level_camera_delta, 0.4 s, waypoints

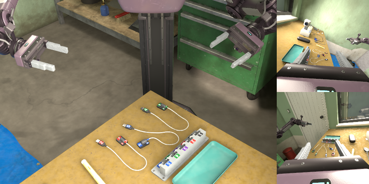R -289 567 866, 94 13 -31, -32 11 -94, 79. L 240 581 870, -79 14 -59, -60 -36 72, 85. Camera 845, -4 64 77, 100 6 0

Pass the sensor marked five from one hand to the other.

R578571455489479547465 L486532471497525464481
